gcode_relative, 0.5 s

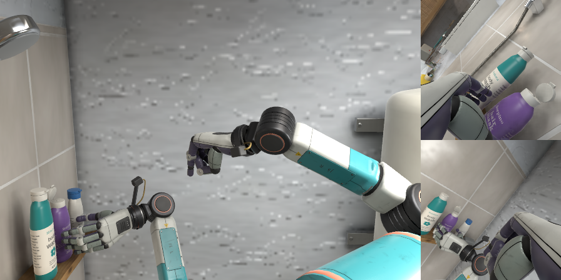R 373 294 1764, 23 45 -86, 49 71 50, 0, tips 22 45 80, 18 50 119, 6 37 87, -9 32 78, -19 32 70. L 428 593 1603, 2 99 -12, 100 -1 4, 76, tips 15 -4 123, 21 -95 122, 4 -94 123, -12 -94 120, -28 -94 103. Camera -460 216 2015, 98 4 -21, 4 -100 0

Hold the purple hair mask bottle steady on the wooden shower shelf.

T2 G91 G1 X1.0 Y36.0 Z-4.7 A-0.1 B0.1 C-0.2 S76.1
T2 M100 (thumb) -0.1 -0.4 -0.8
T2 M100 (index) 0.0 1.9 -0.1
T2 M100 (middle) 0.0 1.2 0.0
T2 M100 (ring) 0.0 0.9 0.0
